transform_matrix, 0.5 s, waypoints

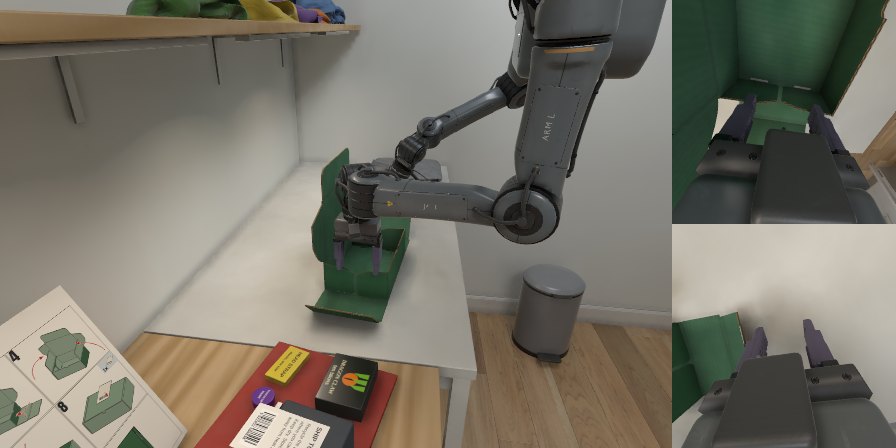R 413 -326 58, 43 1 -90, 2 -100 0, 53. L 368 115 86, 0 0 -100, -100 -2 0, 76. Base. Camera 135 913 582, 30 -85 -42, -95 -32 -3
right matrix: 0.905 0.018 0.426 0.413 0.016 -1.000 0.008 -0.326 0.426 0.000 -0.905 0.058; gripper: 0.053
left matrix: 0.015 -1.000 -0.001 0.368 -1.000 -0.015 0.001 0.115 -0.001 0.001 -1.000 0.086; gripper: 0.076
base: 0.000 0.000 0.000

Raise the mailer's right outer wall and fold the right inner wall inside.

right matrix: 0.905 0.023 0.425 0.409 0.023 -1.000 0.006 -0.269 0.425 0.004 -0.905 0.046
left matrix: 0.020 -1.000 0.004 0.368 -1.000 -0.020 -0.002 0.115 0.002 -0.004 -1.000 0.080
